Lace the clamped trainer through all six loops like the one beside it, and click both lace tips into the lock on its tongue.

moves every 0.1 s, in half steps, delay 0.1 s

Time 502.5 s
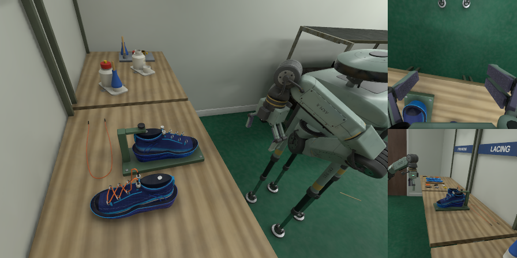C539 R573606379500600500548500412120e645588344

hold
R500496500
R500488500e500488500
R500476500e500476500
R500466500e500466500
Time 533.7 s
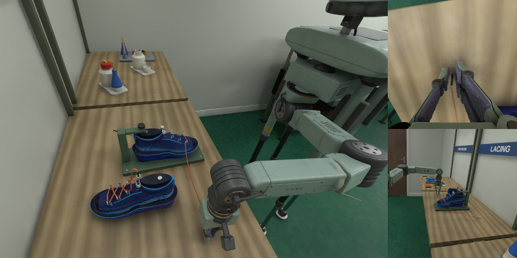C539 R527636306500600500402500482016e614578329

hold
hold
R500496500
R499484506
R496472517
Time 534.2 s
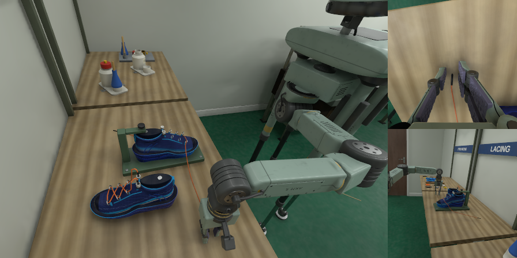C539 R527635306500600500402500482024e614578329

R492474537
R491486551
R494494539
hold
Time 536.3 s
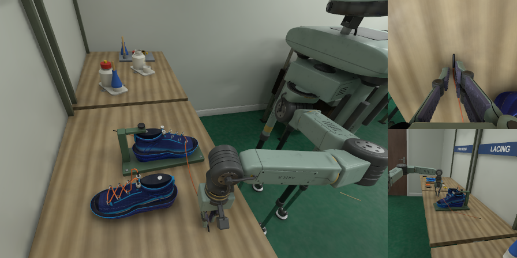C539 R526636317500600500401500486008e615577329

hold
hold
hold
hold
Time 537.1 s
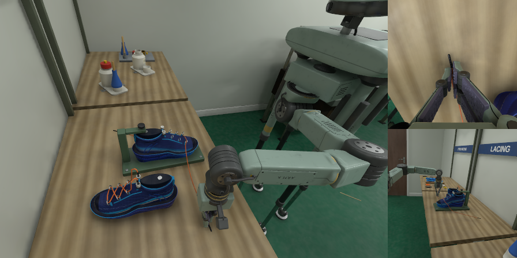C539 R526636317500600500401500486002e615577329

R493462509500512500500
R488464521500528500500
R476472539500554500500
R466474558500578500500
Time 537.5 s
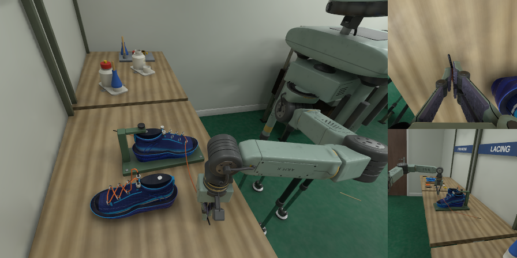C539 R524629320500600500400500501002e614575330

R457476573500598500500
R454478579500612500500
R454480577500616500500
R456478575500614500500e445512508
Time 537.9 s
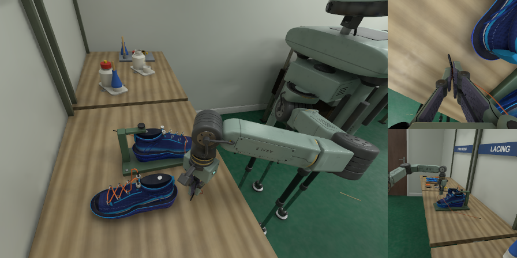C539 R514624335500600500428500569002e605574331

R463474566500610500500
R472472555500604500500
R481466548500604500500
R487462546500606500500e475472515
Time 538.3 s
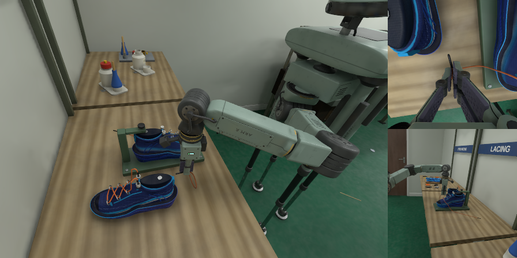C539 R507619349500600500499500600002e595575332

R491458545500608498500e482466516
R495460545500604498500
R497466545502596500500
R497470547502590500500
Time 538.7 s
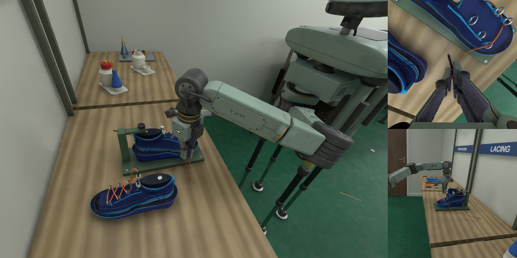C539 R505610359500600499571501571002e590571335

R495480549500572500500e485482512
R492490553500556500500e482474516
R488496558500542500500e474484517
R484504562502532500500
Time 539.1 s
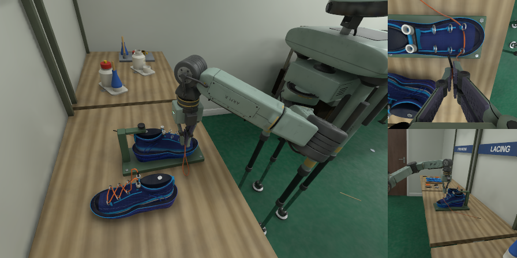C539 R504606370500600500596500528002e586568338

R486506558502518500500
R492506553506502503500
R497506547521472508500
R500508536534442513500
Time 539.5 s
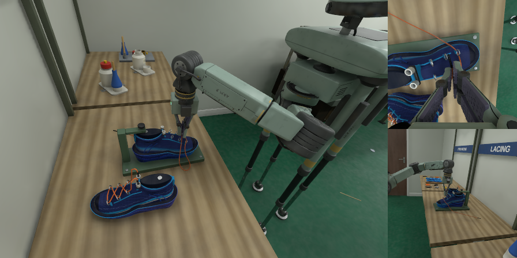C539 R501607382498600503598501520002e580568340

R506506521534428515500
R515504510526426513500e561528467
R518504500518422516500e571518470
R518506496514420519500e576502478
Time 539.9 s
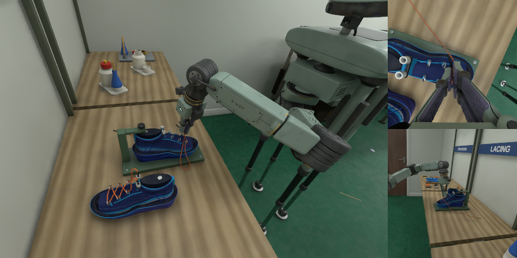C539 R503608387481596519574502567002e589573335

R520506498511426509500
R523508504508432497500
R521512508494444485500
R517512506483458470500e445454530
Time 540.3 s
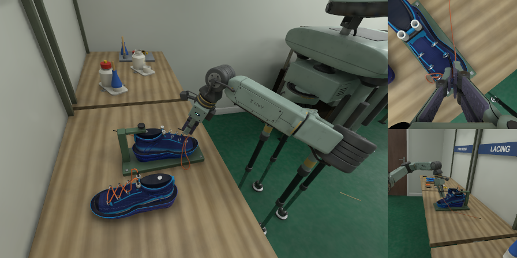C539 R507610387469595510530500595002e602570332

R503508506481476458500e405472538
R488504503489492453500e402482543
R488500501495500468500
hold
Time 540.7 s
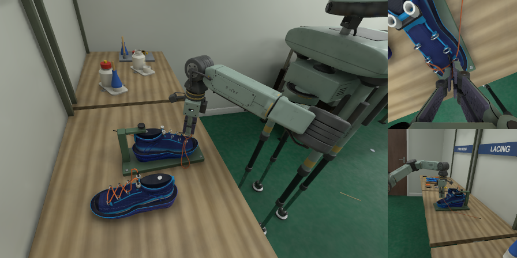C539 R507612388498600497517503599002e586562340

hold
R502500500500500500500
hold
R498500500
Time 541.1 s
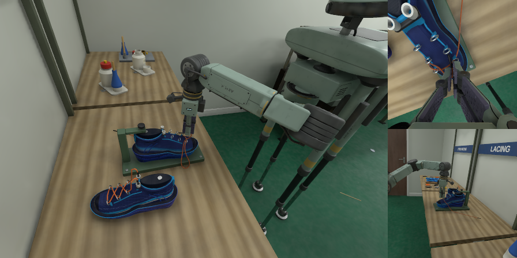C539 R507611388500600496517504598002e583562341

R496500500
R492502501498502500500
R490502499494508499500
R490500497492514497500
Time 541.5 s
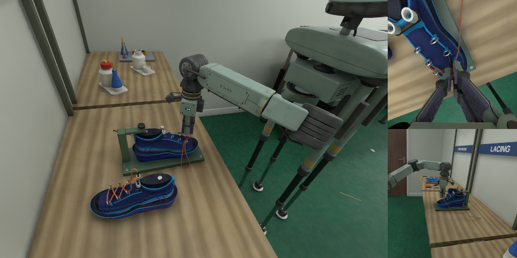C539 R506612388500600495518505598002e582562342

R492500497489518495500
R493500495487522493500
R494500497485528494500
R493498495483532494500
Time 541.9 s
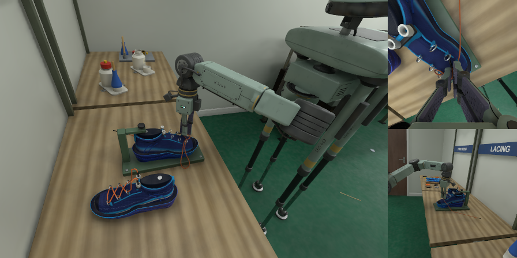C539 R504611387502599487533512594002e578560345

R494498497485532495500
R496498496485530495500
R496500496486530497500
R496500496488530499500
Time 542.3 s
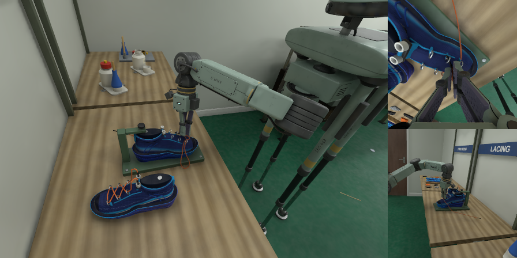C539 R503611386502597475555520581002e575559347

R496500496490530503500
R496500496492532505500
R494500497497530506500
R494500497503528506500
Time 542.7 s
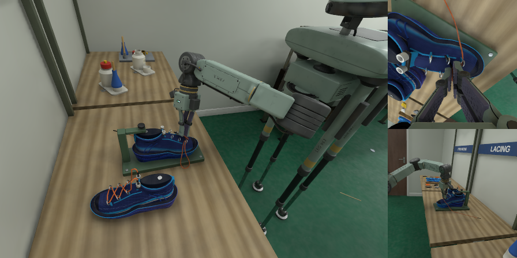C539 R502611385493595469571526565002e576558347

R494502497511520505500
R496502498515514505500
R498500498512506503500
hold
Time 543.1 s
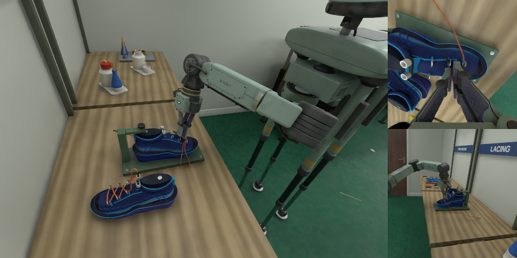C539 R501611385486596477578525557002e580562343

hold
hold
hold
R500500500500500500504
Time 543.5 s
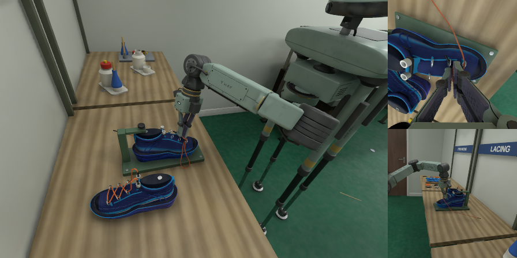C539 R501611385486597479578524557002e581563342

hold
R500498502
R502492502
R502480504
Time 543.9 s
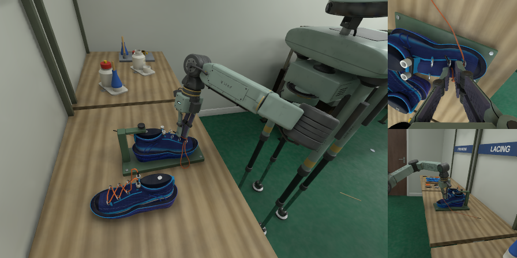C539 R501611385486597479579524557010e581562342

R504466504
R503462506
R503468506500502498500
R499480506499514494500
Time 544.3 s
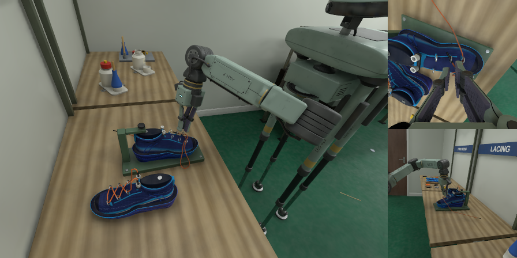C539 R502604386486597479579524557010e581560344

R497490508503534488500
R495496511504556483500
R493500513506576479500
R494500515508594477500
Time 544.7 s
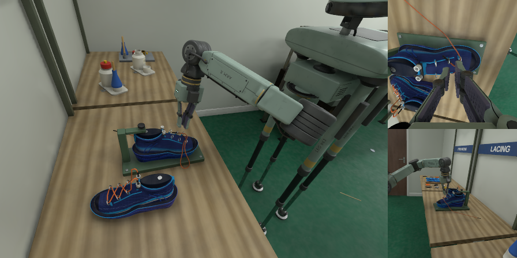C539 R501602388489598485594515530010e579561344

R494500515510604477500
R494500515510606481500e478518504
R494500515511602487500e483510506
R493500513505596491500e489496509
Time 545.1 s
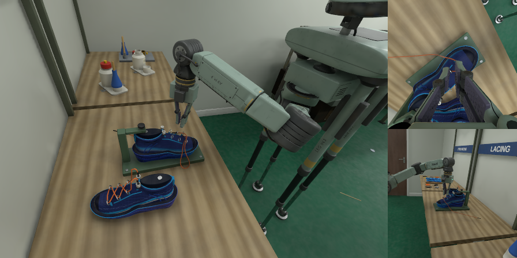C539 R500602391498600497590500457010e573567344

R493502513498588496500e491488511
R493500513486584501500e487488513
R493500511474584503500e484490516
R491502509464586500500e478484522
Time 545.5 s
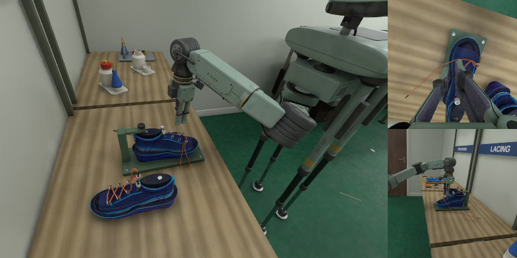C539 R498602394498600493546495411010e570566347

R491502509455586497500
R491502511451580493500
R493502509449572491500
R493504507455558489500
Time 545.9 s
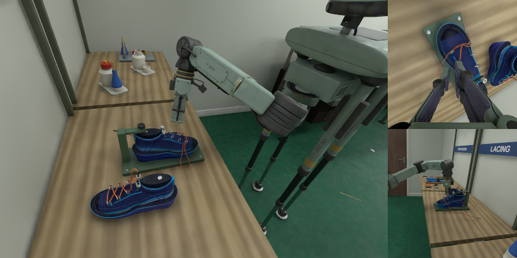C539 R496603396489593464487463408010e566561352

R494504505461546488500
R496506502471530491500
R498510500483516494500
R497516492492506497500
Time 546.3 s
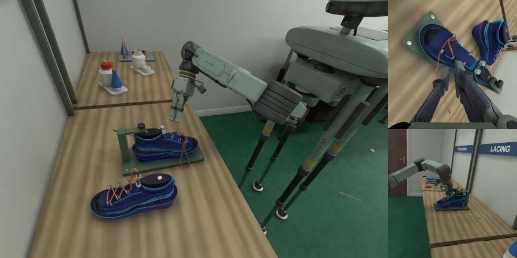C539 R495604396481582446458443429010e562556358

R494524485498502500500
R494522485
hold
hold
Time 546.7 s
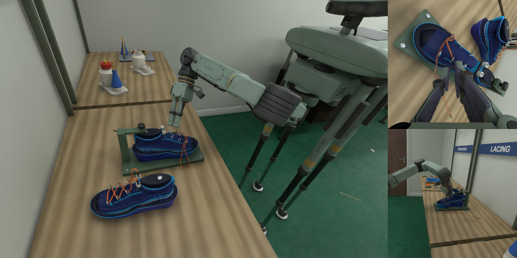C539 R494608394481581444456442431010e562558357

hold
hold
R496508496485492494500
R493514495471486489500
R492516497467486489500
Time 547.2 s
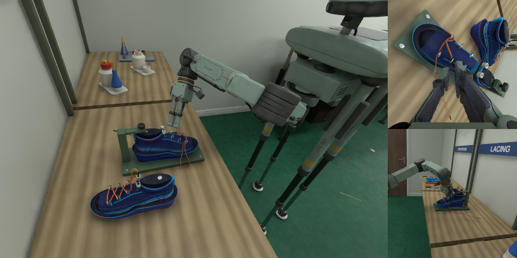C539 R494608393484579441457440432010e561557359

R491516495471488491500e462490556
R493514495477490492500e475484549
R496510496483494496500e484484538
R496510496490496497500e490494521
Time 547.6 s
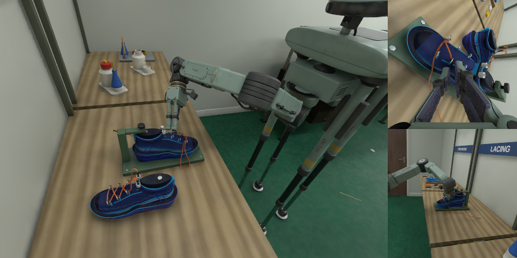C539 R492612392496565424458430442010e552555371

R495508494
R497508492
R501506490
hold
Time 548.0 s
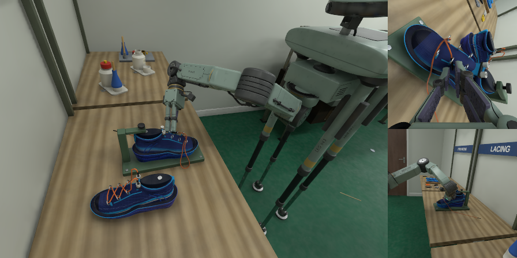C539 R491614391498562421458428445010e551555373

hold
hold
R500500500500500500490
hold
hold
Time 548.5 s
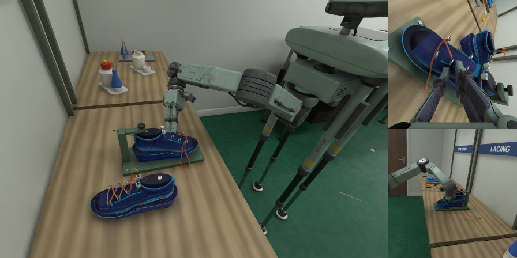C539 R492614390498562421458428445009e551555373

hold
hold
hold
hold
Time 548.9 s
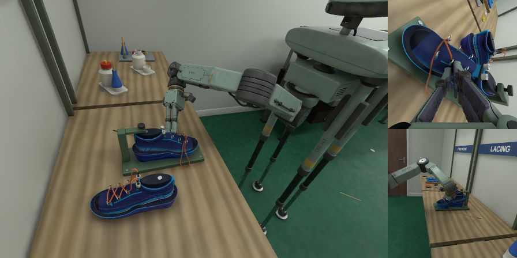C539 R492614390498562421458428445003e551555373

hold
R492498505
R487494511
R482490516506502501500
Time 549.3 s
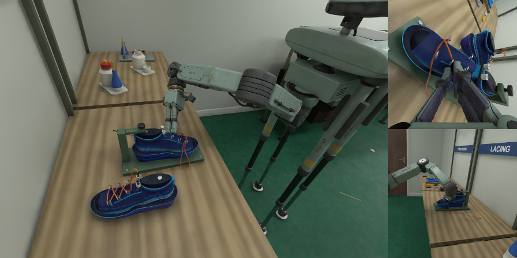C539 R492614390498562421459428444003e551555373

R486490516518500500500
R490488515538496500500
R490488515556494500500
R491488511566492501500
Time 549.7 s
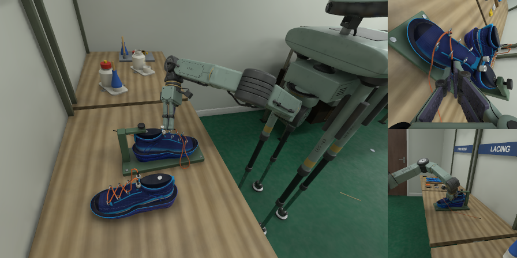C539 R488612394498572431459436435003e552555372

R495488507566492501500
R496486504564494499500
R496486504562494499500
R497490506553494503500
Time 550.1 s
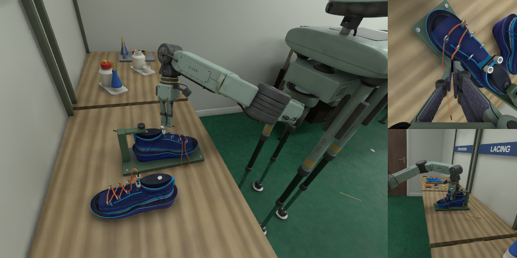C539 R487609396501596472463474411003e559561359

R497496512539496504500
R496498541525500507500
R491500569515500510500
R489500586509500511500
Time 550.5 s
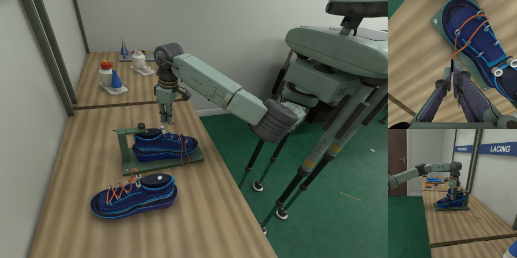C539 R486608400498600503466502406003e562568352

R483498590509500513500
R478494593512500515500
R474490593514500515500
R472486593514500515500
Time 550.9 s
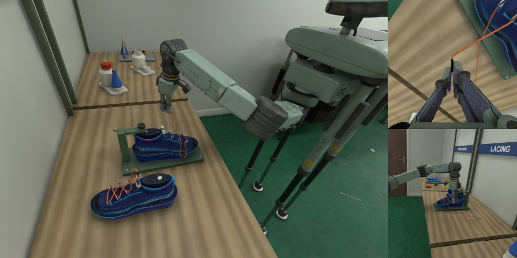C539 R482607419488599510466505406003e557568357

R471484588511500513500
R472484581507500509500
R475488571504500504500
R478492563
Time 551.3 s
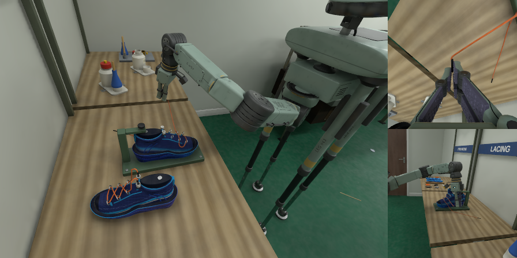C539 R476604438480596517465510407003e550568365

R483496550
R500508522496500498500
R519526490493500495500
R540560456489502487500
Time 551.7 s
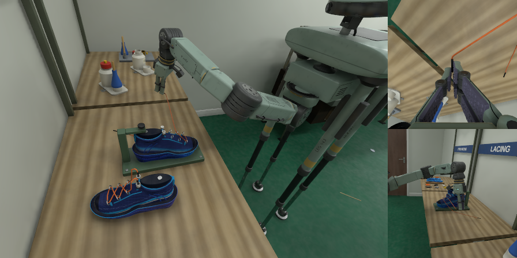C539 R473603448481597517465509407003e544567373

R553588432482504480500
R549598434482504478500
R541594449484502482500
R528580465489502487500
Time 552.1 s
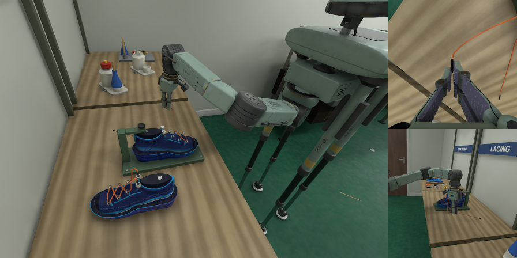C539 R483620437492599507464503407003e547572366

R520564476491502491500
R506540485
R492520497498500498500
R476508505
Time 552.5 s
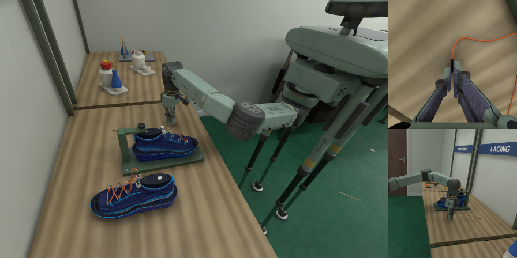C539 R487634431500600500463500407003e548577363

R465508510
R452504517
R446502524
R464502518
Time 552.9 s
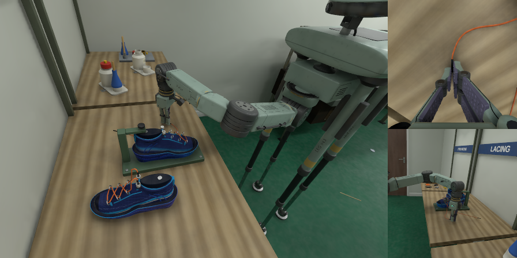C539 R480636433500600500463500407003e543579369

R486500505500500502518
hold
hold
hold
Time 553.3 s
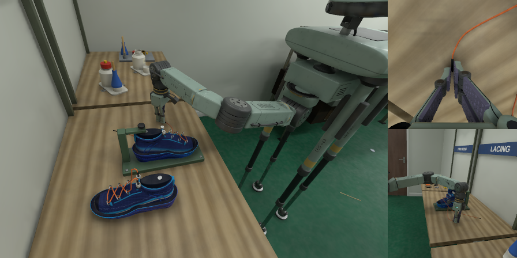C539 R475636435500600500463500407008e541579373

hold
hold
R502498500
R508484497
